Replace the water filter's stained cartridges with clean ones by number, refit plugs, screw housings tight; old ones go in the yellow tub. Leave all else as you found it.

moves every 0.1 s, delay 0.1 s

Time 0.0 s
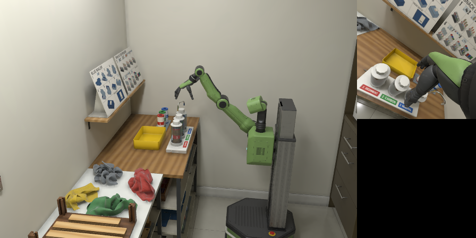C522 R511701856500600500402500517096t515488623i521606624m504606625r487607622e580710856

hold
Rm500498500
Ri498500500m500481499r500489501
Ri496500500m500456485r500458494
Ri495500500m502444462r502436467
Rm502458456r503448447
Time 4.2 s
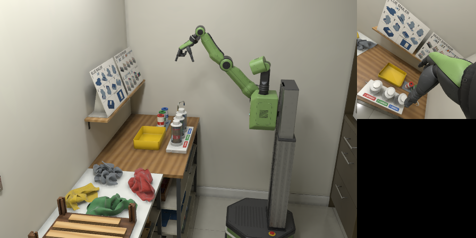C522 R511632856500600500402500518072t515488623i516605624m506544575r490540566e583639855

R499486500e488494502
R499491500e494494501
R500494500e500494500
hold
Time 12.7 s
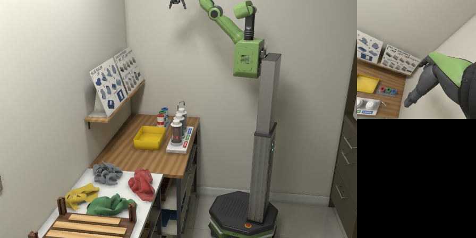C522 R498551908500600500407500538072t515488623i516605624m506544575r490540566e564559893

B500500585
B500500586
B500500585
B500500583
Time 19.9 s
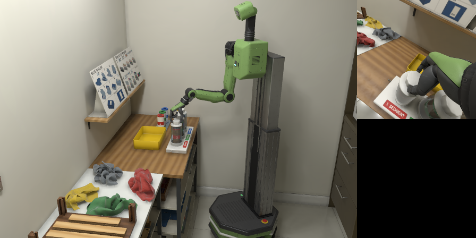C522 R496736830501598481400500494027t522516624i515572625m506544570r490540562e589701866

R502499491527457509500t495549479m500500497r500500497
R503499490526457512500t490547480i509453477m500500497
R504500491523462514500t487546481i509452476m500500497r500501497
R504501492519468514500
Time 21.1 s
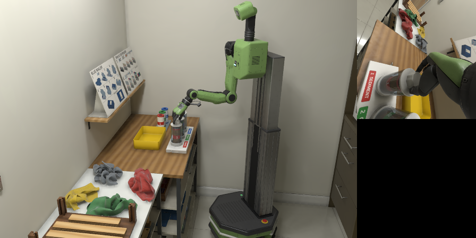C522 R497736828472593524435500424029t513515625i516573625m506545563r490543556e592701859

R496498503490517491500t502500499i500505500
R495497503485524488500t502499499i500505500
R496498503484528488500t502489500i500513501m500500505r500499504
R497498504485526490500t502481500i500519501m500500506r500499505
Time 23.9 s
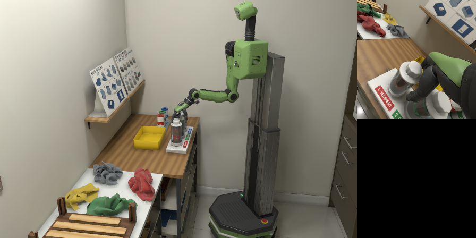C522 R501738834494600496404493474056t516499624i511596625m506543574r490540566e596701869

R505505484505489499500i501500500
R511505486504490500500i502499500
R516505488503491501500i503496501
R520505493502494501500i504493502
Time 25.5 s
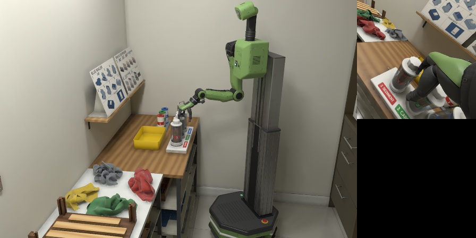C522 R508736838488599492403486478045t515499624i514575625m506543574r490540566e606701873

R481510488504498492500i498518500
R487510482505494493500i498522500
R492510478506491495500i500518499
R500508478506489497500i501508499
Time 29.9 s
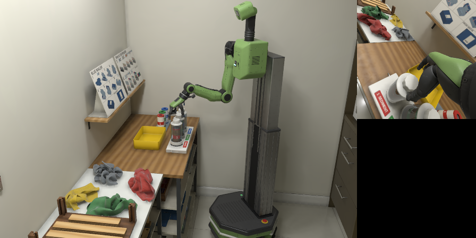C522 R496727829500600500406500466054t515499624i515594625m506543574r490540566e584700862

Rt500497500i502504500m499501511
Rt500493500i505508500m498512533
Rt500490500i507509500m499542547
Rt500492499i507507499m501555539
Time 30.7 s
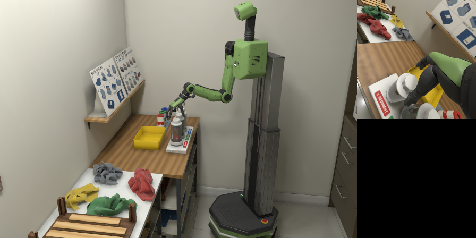C522 R496727829500600500406500466096t515488623i524602625m506604625r490540566e584700862

hold
hold
R500505501493511498500t500504501i500499500m500495500
R500511503485523496500t500512501i500491499m500487500
R500515505478532496500t500513501i500492499
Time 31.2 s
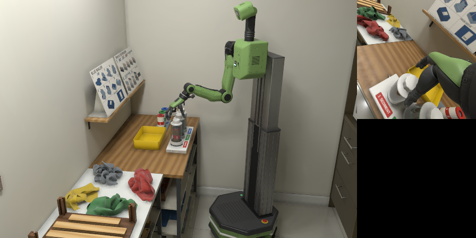C522 R496728829501600494403500476096t515489623i523599626m507603625r490540566e584700862

R501516506475534498500t500512501i500494499m500488500
R502512506474532501500i500492499m500488500
R503508505476526503500i500488500m500488500
R502503503483517503500t500502498i500489500m500488500
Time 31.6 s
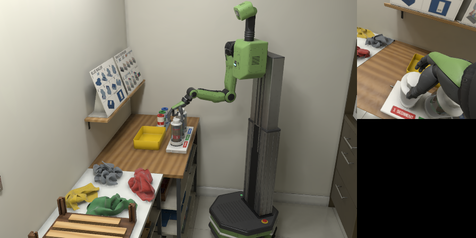C522 R496733830492592460402501521068t516504626i523588625m507587625r490540566e592701868

R501501502492508501500t500507499i500488500m500488500
R500501501497503500500t500510500i500488500m500488500
R500502500501499499500t499511500i500488500m499488500
R500501498509491498500t500511500i500495500m499489500
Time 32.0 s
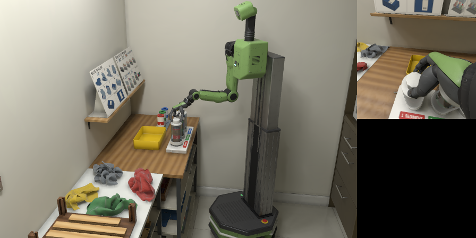C522 R496733830485586451405501532048t515511625i523573625m507576626r490540566e596701871

R500501496518483497500t500499500i501500500m499494500
R499501494523475497500m499493499
R499501493526469498500t499510499i500493499m500494498
R500500492527465501500t501530494i498483496m500486494r500500498
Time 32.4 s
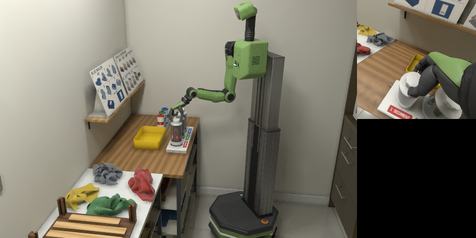C522 R496733830497596472400499506045t516511625i524572626m506570626r490540566e591701868

R502499492526462504500t503547485i497475492m499479490r500500497
R503500492525461507500t504550481i496473491m499476489
R504500493524462510500t504550480i496471489m499474488r500500497
R505501495522464513500i496471490r500500497
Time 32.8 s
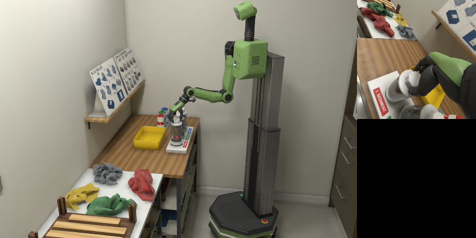C522 R496733828496600507411500454040t516515624i524570625m505569625r490540563e586700862

R505502498521466516500
R505503500519471516500m503477489r500501497
R504504501516477515500
R501503502510486510500
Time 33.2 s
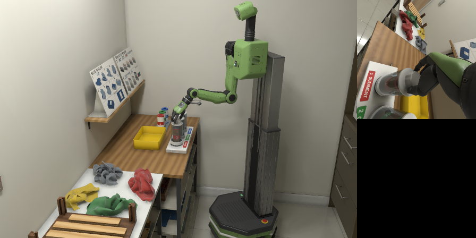C522 R497733827467591526439501420039t519514625i524571625m502566626r490541559e592700858

Rt498548482i497473491m502479489r500501498
Rt497546484m502480489r500501498
R498504505501500501500t496544485i497475492r500501498
Rt496542486i496476493m502481490r500501498
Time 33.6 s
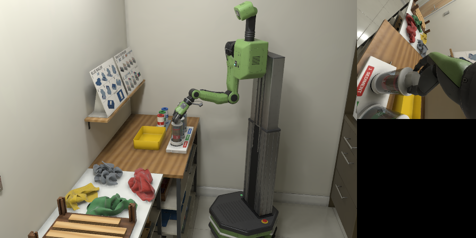C522 R497733827460587527446501416039t519514625i525570625m504567626r490542557e595700857

Rt496541487m501482490r500501499
Rt497531493i496483496m500486494
Rt499511499i499494499m499495498r500500501
R497503506501501498500t501500500i501501500m499500500r500499501
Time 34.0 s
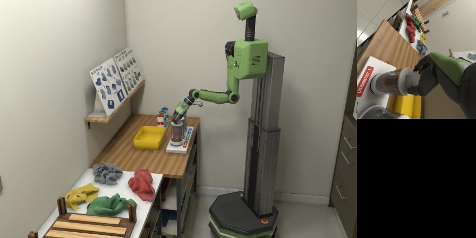C522 R497733827459587527446501416040t517514625i525570625m505567626r490543556e596700857

R496504506495510492500t501499500i501502500m500502500
R495505506487521485500t501498499i501504500m500504500
R494505506481531481500t501497499i501505500m500504499
R494503506479536482500t499494499i500514500m501515498r500499504
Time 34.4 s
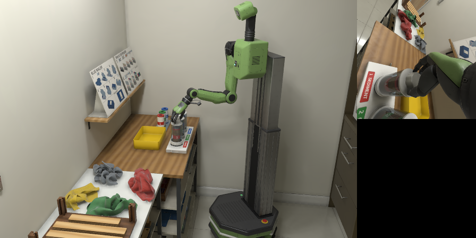C522 R497734828476595522431499428046t518511624i525571625m505571627r490542557e591700858

R495502506480534486500t498497500i499517500m501517498r500499505
R497501505483529490500t497500500i498517500m502514498r500499505
R498500503490518495500t498503500i498503500m501503500r500499505
R499499502496507498500i499496500m501497500r500499504
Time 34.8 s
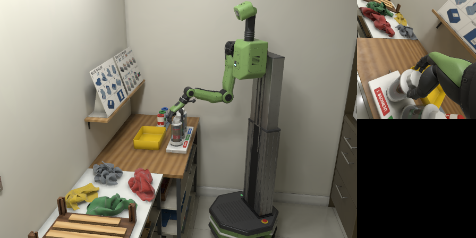C522 R496735829500600501407500464066t516507624i524590625m506588624r490541562e586700862

Rm500496501
Rr500500502
R500500500
Rm500499500
hold
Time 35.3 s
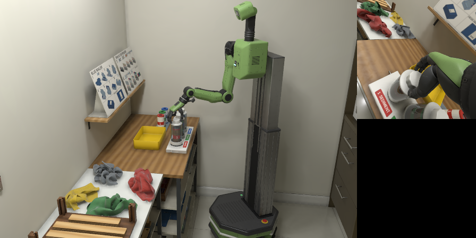C522 R496734829500600500406500467060t515509624i524584625m506584625r490540566e585700862

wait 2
R500499500t500509500i500491500m500492500
Rt500513500i500487500m500488500
Rt500512500i500488500m500488500
Rt500497500i500492500m500489500
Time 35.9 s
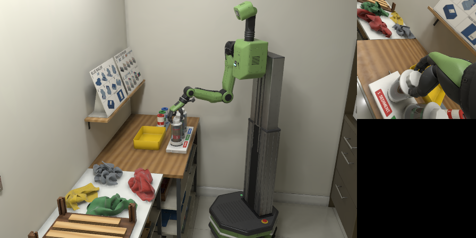C522 R496734829500600500406500467046t515516624i524577625m506577625r490540566e586700862

Rt501512498i499496499m500496498r500500499
R500499500t502528494i499492498m499492496r500500497
R501497500t503541489i498488497m499489495
R501493500t503536490i499485497m499486495r500500497
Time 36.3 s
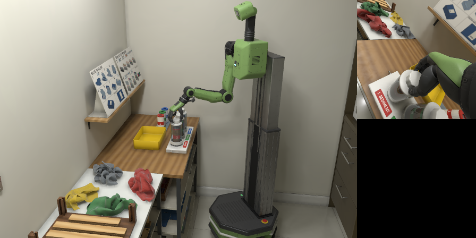C522 R496734829500600500406500467043t516516624i524574625m506574625r490540565e586700862

R500494500t503535489i498480495m500482494r500500497
hold
R500499500r500500497
Rt502535489r500501497
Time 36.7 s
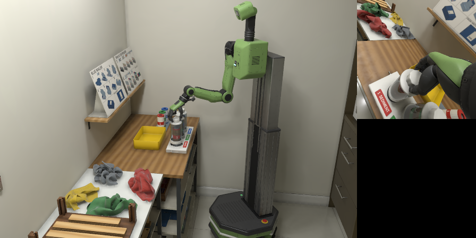C522 R496732829500600500406500467041t516519624i524575625m506575625r490540561e585700862

R500497500
R500488500r500501497
R500475500
R500459500
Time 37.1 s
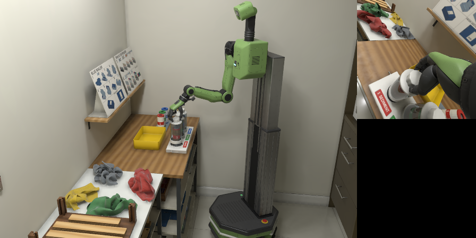C522 R496731829500600500406500467041t515519624i524575625m506575625r490541558e585700862

R500448499r500501499
R500441499500499500500
R499440498
R491447489500496500500
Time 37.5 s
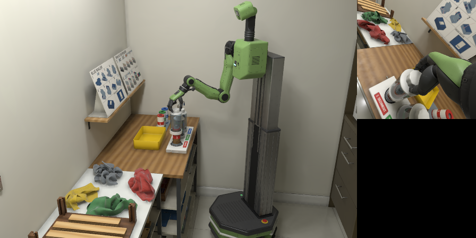C522 R496711829500600500406500466041t515519624i524575625m506575625r490542556e578699860

R482459478500493500500
R472479465500490499500
R466498457500489499500
R465517456500490500500
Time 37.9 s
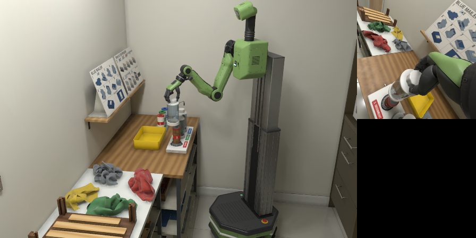C522 R489695821500600500409500458041t515519624i524575625m506575625r490543556e563692850

R467530460500492501500
R470539466500495501500
R471544470499497501500
R471548475
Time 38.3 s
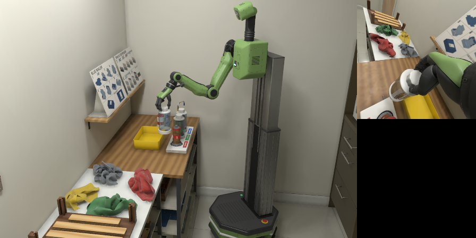C522 R475705805501600500415501448041t515519624i524575625m506575625r490543556e556686842

R472551480500501501500
R474553487500502501500
R477553492500503501500
R484547496499503501500
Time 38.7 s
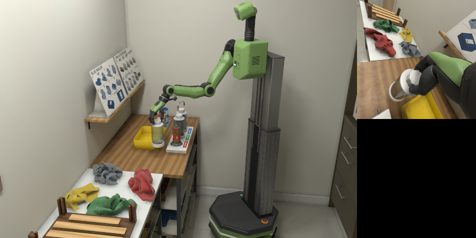C522 R464725796501600501415501447041t515519624i524575625m506575625r490543556e549681840

R492538499499503501500
R498528501
R500519501
R500510500
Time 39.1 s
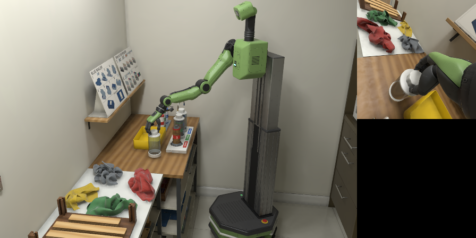C522 R459742795501600500413501450041t515519624i524575625m506574625r490543556e543675839

hold
hold
hold
hold
R501502501t502527493i498485497m500487496
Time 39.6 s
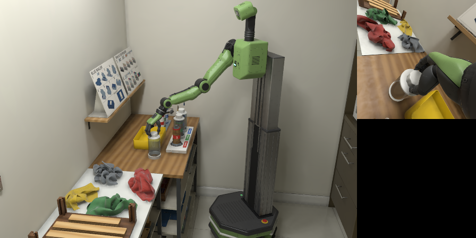C522 R459744795500600500413500451041t515518624i524575625m506575625r490543556e542674839

Rt500509498i499495499m500495499
Rt500499500i500501500m500501500
R501499500t500498500i500502500m500502500
R501486500t500497500i500503500m500503500
R503473502500499500500t500497500i500504500m500504500
R511469511500500500500t500489500i500511500m500511500r500499504
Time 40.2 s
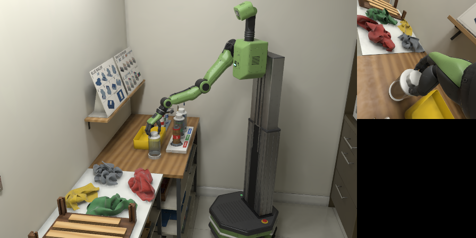C522 R459743795500600500413500451047t515516624i524578625m506577625r490543556e543675839

R523475522500501500500t500485500i500516500m500516500r500499505
R533483532500503500500i500511500m500512500r500499505
R539490538500505500500r500499506
R543497541500506500500t500498500r500499505
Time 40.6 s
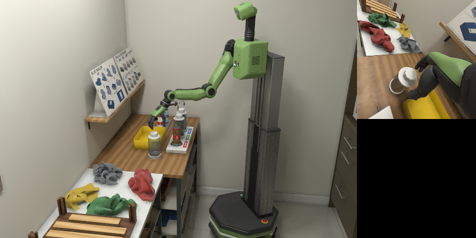C522 R467732803500600500412500452075t515502624i524592625m506592625r490541561e555686844

R544502541500507499500
R544508538500506499500
R541513535500506500500r500500501
R533518529500506500500
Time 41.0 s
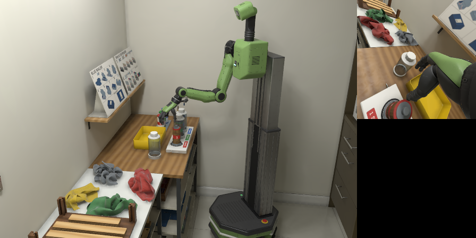C522 R485732819500600500408500460078t515500624i524593625m506593625r490540565e574697854

R522518523500505499500
R511513514501503499500
R503506506
R500502502
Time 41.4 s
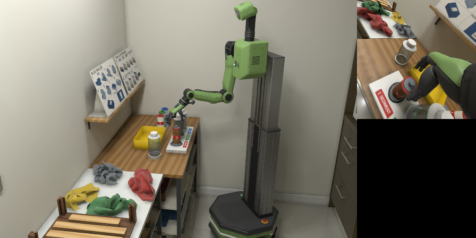C522 R496738828500600500406500466078t515500624i524593625m506593625r490540566e586700862

hold
hold
hold
R499507500t500505500i500495500m500495500
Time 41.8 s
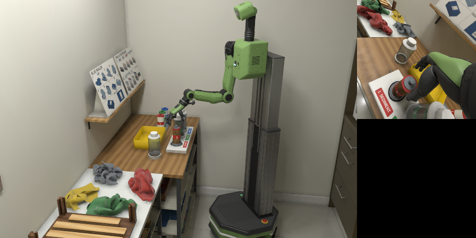C522 R496739829500600500406500466078t515500624i524593625m506593625r490540566e586700863

R499515500500501500500
R500522500t500505500i500495500m500495500
R500524501t500505500i500495500m500495500
R500520501t500505500i500495500m500495500
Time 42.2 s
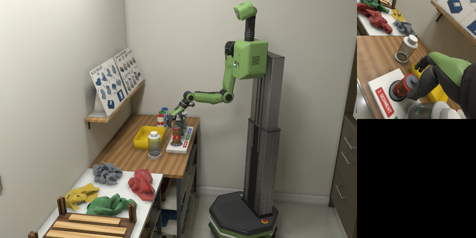C522 R496744829500600500406500467069t515504624i524588625m506588625r490540566e587700863

R500514500i500495500m500495500
R500507499t500504500i500495500m500495500
Rt500504500i500495500m500495500
R500500500t500499500i500495500m500495500
